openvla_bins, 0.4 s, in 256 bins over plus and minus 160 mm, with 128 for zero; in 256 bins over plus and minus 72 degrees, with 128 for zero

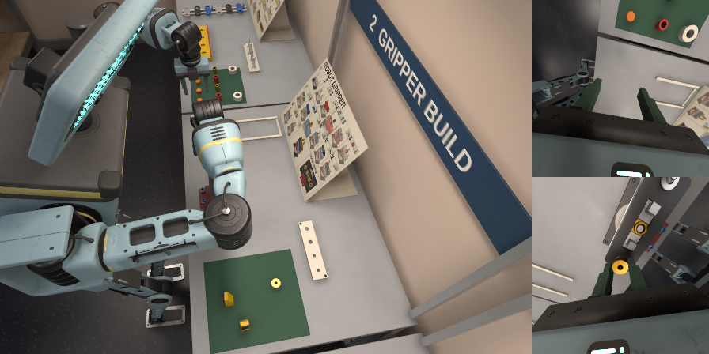R -154 -44 1015, -3 57 82, -63 63 -46, 26. L -250 -314 1188, -2 58 82, 98 -13 12, 64. Base. Camera 971, 3 -57 -82

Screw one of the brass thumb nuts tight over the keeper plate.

128 128 128 125 179 202 3 128 128 128 128 128 128 149 128 128 128
